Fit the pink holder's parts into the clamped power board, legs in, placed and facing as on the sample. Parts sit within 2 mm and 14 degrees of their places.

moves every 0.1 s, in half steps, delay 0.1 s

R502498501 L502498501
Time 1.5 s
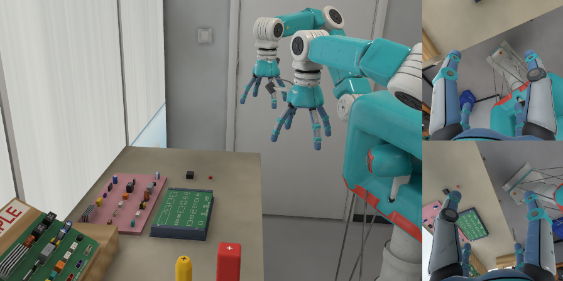C521 R543580555500600500529501404126t500427623i572500623m500572623r428500623e598527602 L557582478500600500471500596126t500573623i573500623m500427623r427500623e591533414

Ri502500499r498500499
Ri509500496r491500496
Ri512500494r488500494
Ri519500488r481500488
Ri515500490r485500490
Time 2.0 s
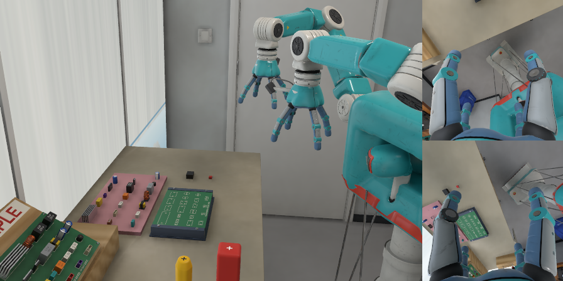C521 R543580555500600500529501404126t500427623i581500619m500572623r419500619e598527602 L557582478500600500471500596126t500573623i573500623m500427623r427500623e591533414

Ri511500492r489500492
Ri506500495r494500495
hold
Rt500501500i502500498m500499500r498500498
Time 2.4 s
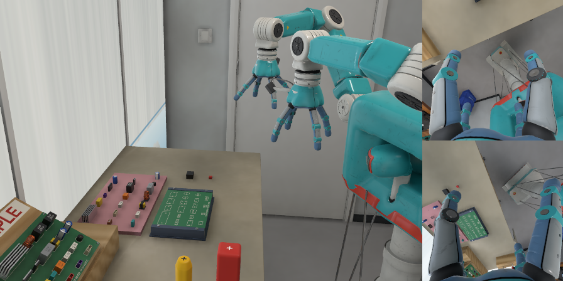C521 R543580555500600500529501404126t500427623i595500610m500572623r405500610e598527602 L557582478500600500471500596126t500573623i573500623m500427623r427500623e591533414

R502496501t500509500m500491500
R502492501t500512500m500488500e496506505
Rt500511500m500489500e494508506
R500496500t500508499m500490499
Rt500506500m500489500
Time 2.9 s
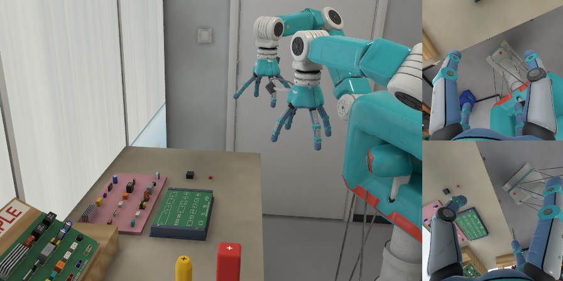C521 R543580555500600500529501404109t500439623i596500608m500561624r404500608e597527603 L557582478500600500471500596126t500573623i573500623m500427623r427500623e591533414

Rt500505500m500489500
Rt500506500m500488500
Rt500507500m500489500
Rt500508500m500489500
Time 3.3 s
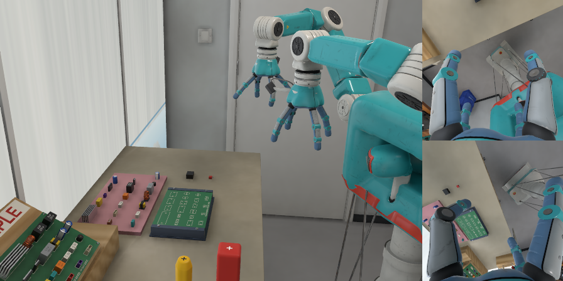C521 R543580555500600500529501404089t500446623i596500608m500549623r404500608e597527603 L557582478500600500471500596126t500573623i573500623m500427623r427500623e591533414

R504496501t500508500m500488500
Rt500508500m500488500
R502496501t500507500m500493500
Rt500511500m500494500
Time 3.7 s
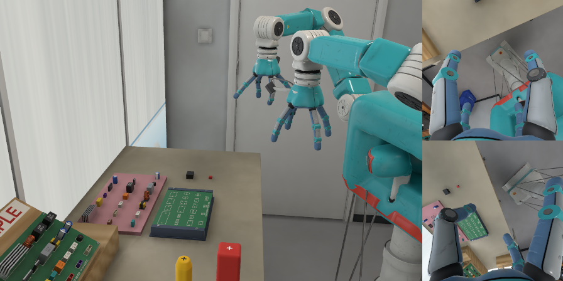C521 R543579555500600500529501404066t500456623i596500608m500535624r404500608e598528603 L557582478500600500471500596126t500573623i573500623m500427623r427500623e591533414

Rt500512500m500496500
Rt500504500m500497499
R502494501t500512496i498500502m500480493r502500502 L502494501
R502484501t500503499i500500501m500498499r500500501e509478492 L502484501e494498498
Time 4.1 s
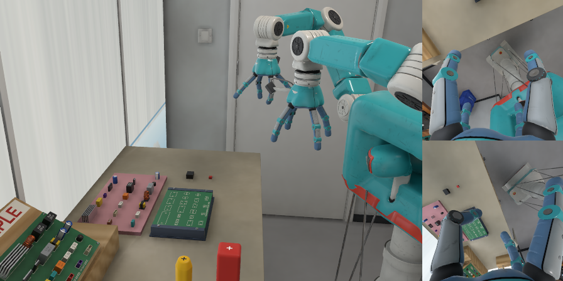C521 R543579555500600500529501404049t500467623i596500608m500530623r404500608e597527603 L557582478500600500471500596126t500573623i573500623m500427623r427500623e591533414

R502470501t500513496i498500502m500485494r502500502e515456486 L502470501e491488497
R502458501t500499502i500500499m500509503r500500499e516444484 L503458499e491478497
R502448501i501500499r499500499e515440482 L502448501e494472500
R502448501i503500497r497500497e511444485 L500448500e496468501
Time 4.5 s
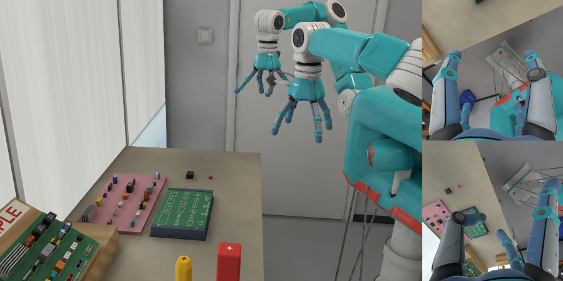C521 R543574556500600500529501404028t500477621i594500611m500518620r406500611e600520601 L557577478500600500471500596126t500573623i573500623m500427623r427500623e589531413

R502456501e508450490 L502456501e496468501
R502456501e508450490 L502456501e496468499
R502456501i502500498r498500498e508450490 L502456501e496468501
R500456500e506450489 L500456500e496466499
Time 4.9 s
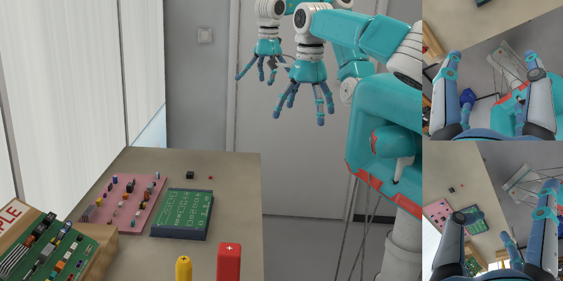C521 R543564556500600500529500404043t500472623i594500610m500528623r406500610e602508598 L557566478500600500471500596126t500573623i573500623m500427623r427500623e588524413

R500458500e505452491 L500458500e496466499
R502458501e505452491 L502458501e496468499
R502458501i502500498r498500498e505452491 L502460501e496468499
R503464499e504454493 L502464501e494470498
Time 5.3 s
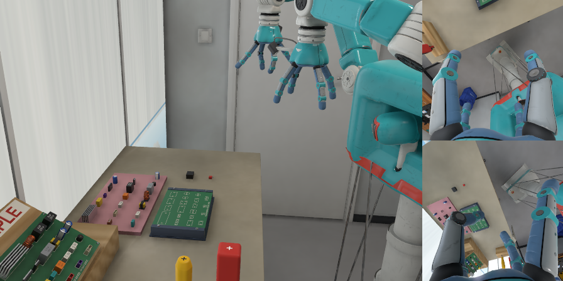C521 R543554556500600500529500404043t500472623i594500611m500528623r406500611e603497595 L557557478500600500471500596126t500573623i573500623m500427623r427500623e588516413

R502476501e501462498 L502474501e492480497
R502488501i502500498r498500498 Le494494498
R500496500
hold
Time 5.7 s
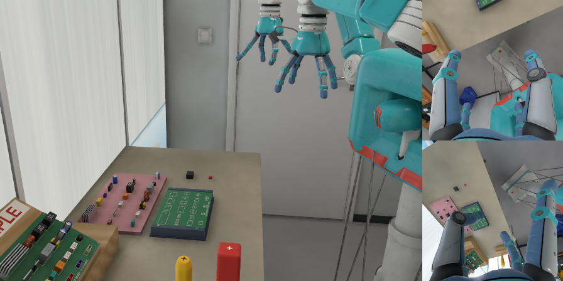C521 R543549556500600500529501404043t500472623i593500612m500528623r407500612e604489595 L557552478500600500471500596126t500573623i573500623m500427623r427500623e586512413

Ri502500498r498500498
hold
Ri504500496r496500496
B500500504
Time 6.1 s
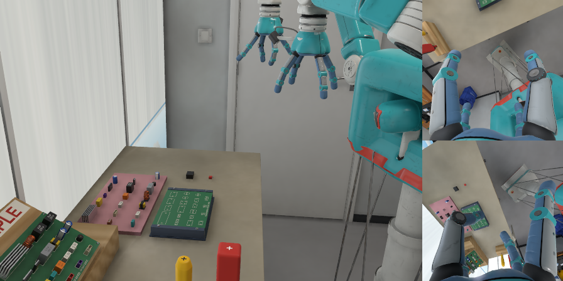C521 R543549555500600500529501404043t500472623i591500613m500528623r409500613e604490595 L557552478500600500471500596126t500573623i573500623m500427623r427500623e586512413

B500500510
B500500518
B500500525
L504496499 B500501531
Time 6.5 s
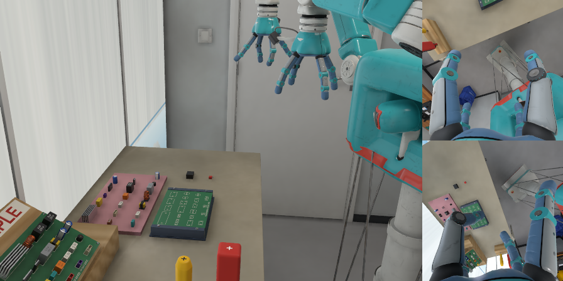C521 R541549553500600500532501405043t500472623i592500612m500528623r408500612e601490594 L557552476500600500469500595126t500573623i573500623m500427623r427500623e588512412

B500502537
R499498497 B500503543
B500504549
L500498500 B500505553
